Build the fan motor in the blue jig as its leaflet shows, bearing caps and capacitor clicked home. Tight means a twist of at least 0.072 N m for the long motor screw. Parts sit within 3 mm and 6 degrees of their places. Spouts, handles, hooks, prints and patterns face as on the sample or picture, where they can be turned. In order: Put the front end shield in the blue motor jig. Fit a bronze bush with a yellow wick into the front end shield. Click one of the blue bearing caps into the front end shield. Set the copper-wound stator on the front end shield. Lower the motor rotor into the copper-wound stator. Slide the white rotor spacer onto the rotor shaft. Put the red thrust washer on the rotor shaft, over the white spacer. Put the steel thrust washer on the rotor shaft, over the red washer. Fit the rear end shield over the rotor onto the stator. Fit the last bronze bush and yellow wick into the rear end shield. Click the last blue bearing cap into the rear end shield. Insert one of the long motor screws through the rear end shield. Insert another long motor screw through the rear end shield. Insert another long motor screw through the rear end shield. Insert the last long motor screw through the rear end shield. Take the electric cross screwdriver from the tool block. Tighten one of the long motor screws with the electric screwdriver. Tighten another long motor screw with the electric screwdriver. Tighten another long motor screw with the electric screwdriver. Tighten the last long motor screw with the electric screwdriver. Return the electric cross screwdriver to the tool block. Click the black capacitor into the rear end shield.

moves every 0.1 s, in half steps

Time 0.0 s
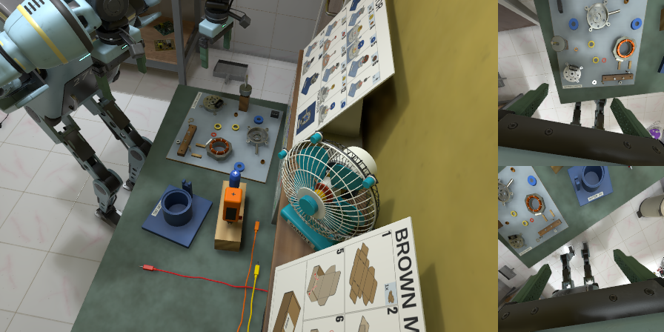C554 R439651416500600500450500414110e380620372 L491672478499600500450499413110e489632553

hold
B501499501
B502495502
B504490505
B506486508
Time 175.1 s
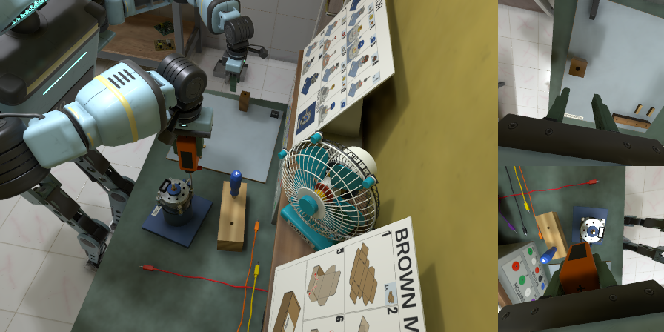C554 R480664376501600500400501507042e422609326 L508707486500600500480500402040e458652545

hold
hold
hold
hold
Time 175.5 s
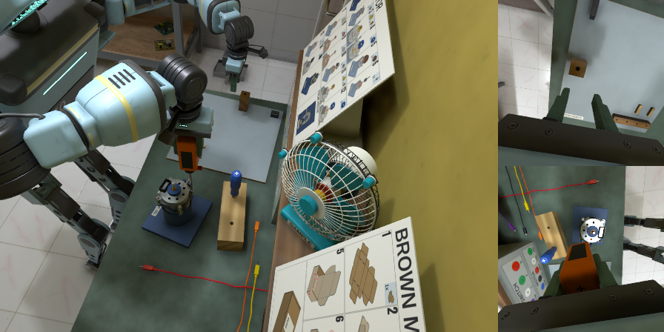C554 R481664376501600500400501506042e422610326 L508707486500600500480500402040e458652545

hold
R500512498
hold
hold
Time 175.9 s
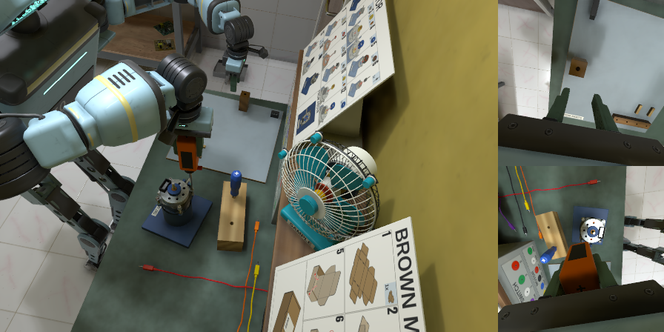C554 R480664376501600500400501505042e422610326 L508707486500600500480500402040e458652545

hold
hold
hold
hold
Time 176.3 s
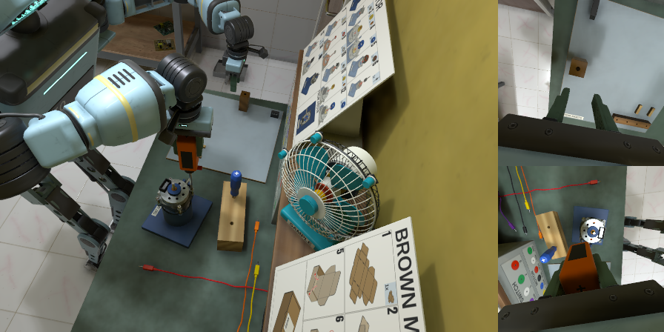C554 R480664377501600500400501505042e422610326 L508707486500600500480500402040e458652545

hold
hold
R502506498500500500500
R502496500500494500500
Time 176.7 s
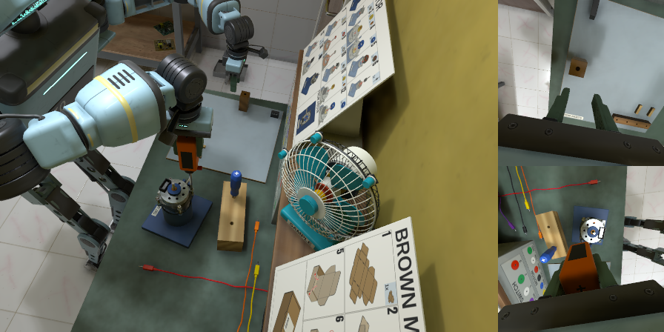C554 R481664376501600500400501504042e422610326 L508707486500600500480500402040e458652545

R500478500
R492460504
R463460516500504500500e476470497
R435474527500506500500e470468491
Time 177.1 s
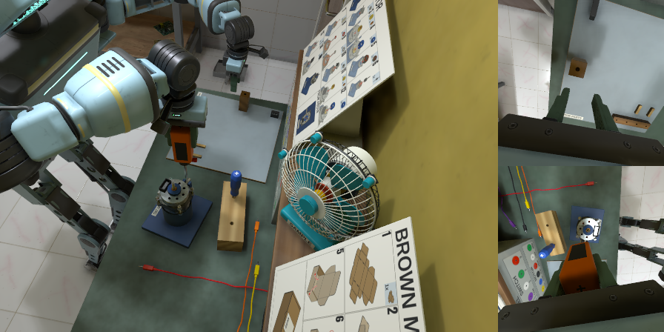C554 R475657379501600500400501504042e419606326 L508707486500600500480500402040e458652545

R431498527500504500500e473480485
R445520521500504500500e483492485
R467528512
R490518506
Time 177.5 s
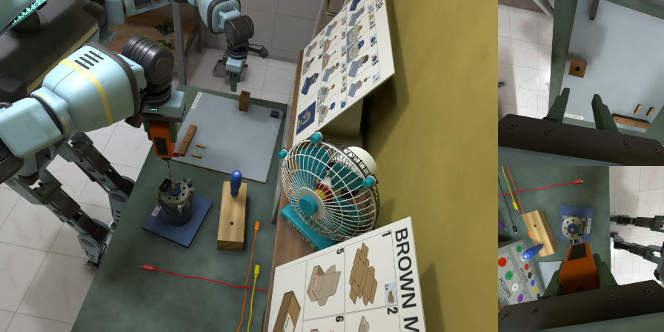C554 R465660382501600500400501506042e415603323 L508707486500600500480500402040e458652545

hold
R500502500
hold
hold
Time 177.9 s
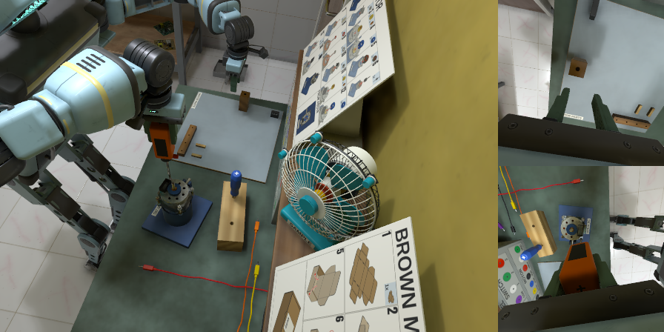C554 R465661382501600500400501506042e415604323 L508707486500600500480500402040e458652545

R502502502
R502506502
R500510502
R500510500
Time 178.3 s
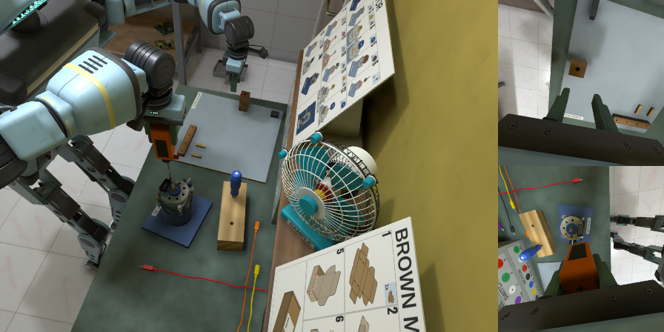C554 R465663383501600500400501506042e416605323 L508707486500600500480500402040e458652545

R500510500
R500514500
hold
hold
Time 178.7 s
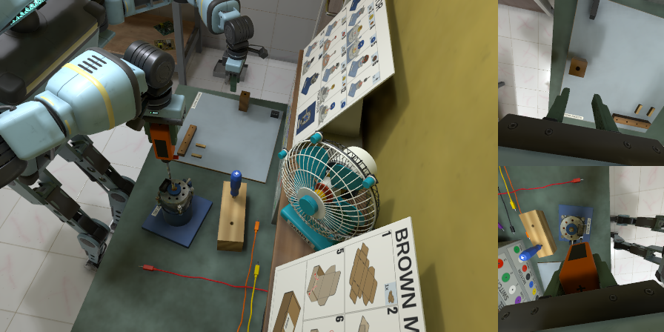C554 R465663383501600499400501507042e416605323 L508707486500600500480500402040e458652545

hold
R502514500
hold
R502514498
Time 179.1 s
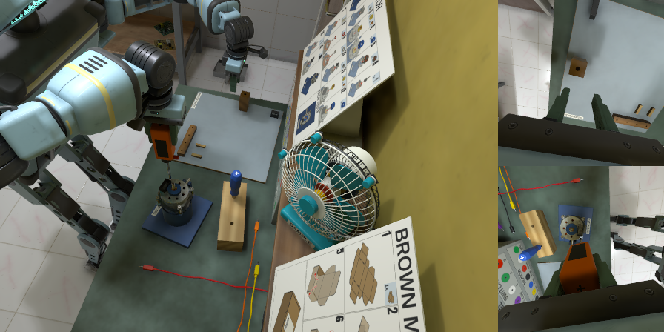C554 R465663383501600499400501506042e416605323 L508707486500600500480500402040e458652545

R502514498502500500500
hold
hold
hold
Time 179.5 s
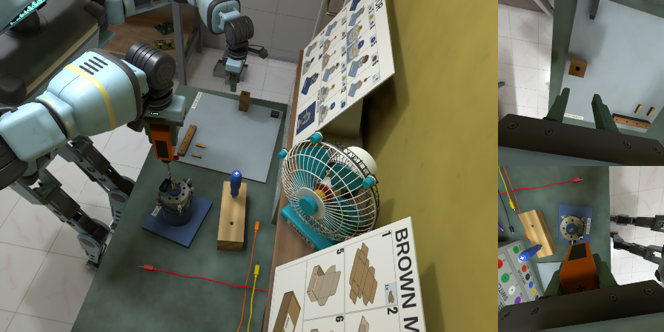C554 R465663383501600500400501507042e416605323 L508707486500600500480500402040e458652545

R504512500
hold
hold
hold
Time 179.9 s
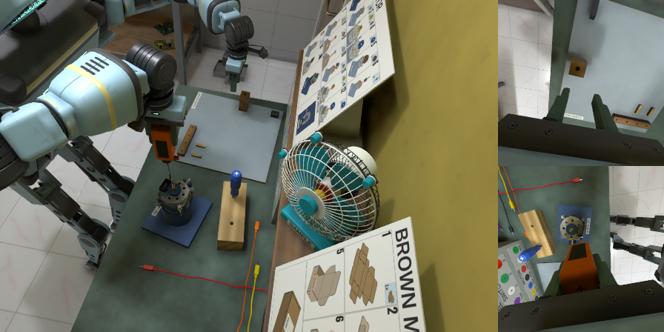C554 R466663383500600500400500506042e417605323 L508707486500600500480500402040e458652545

R504512500
R504514500
hold
hold
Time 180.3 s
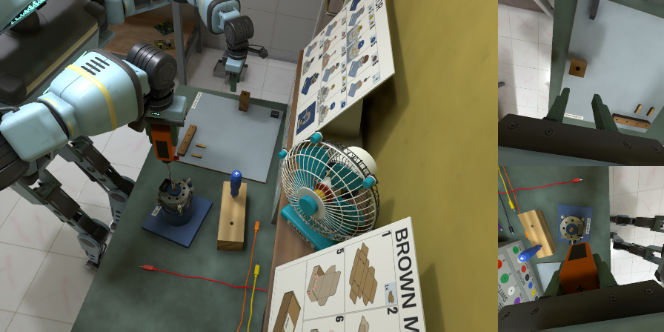C554 R466663383500600500400500506042e417605323 L508707486500600500480500402040e458652545

R504512502
R506512502
hold
hold
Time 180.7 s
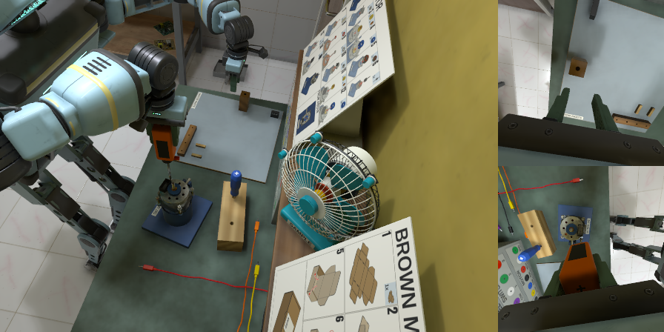C554 R466663383500600499400500507042e417605323 L508707486500600500480500402040e458652545

hold
hold
R506512500
R506514500
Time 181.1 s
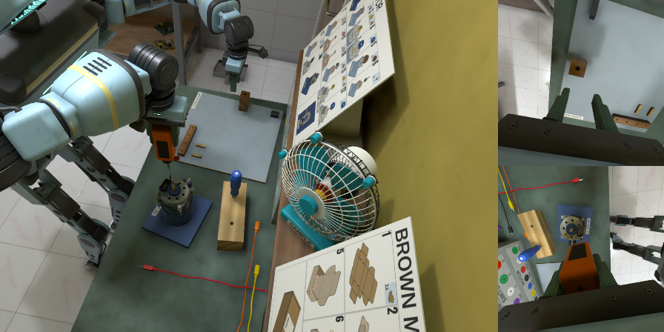C554 R466663383499600500400499507042e417605324 L508707486500600500480500402040e458652545

hold
hold
hold
R506512500
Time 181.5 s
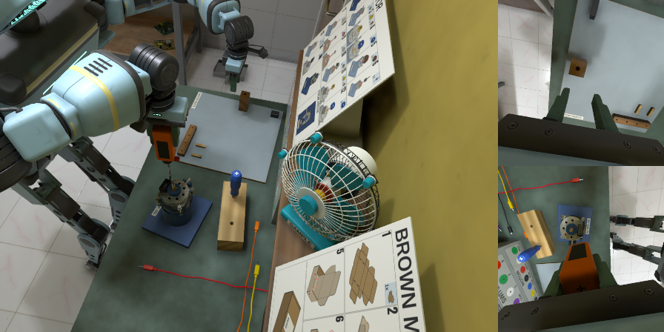C554 R466664383499600500400499506042e417606323 L508707486500600500480500402040e458652545

hold
R506510500
hold
hold
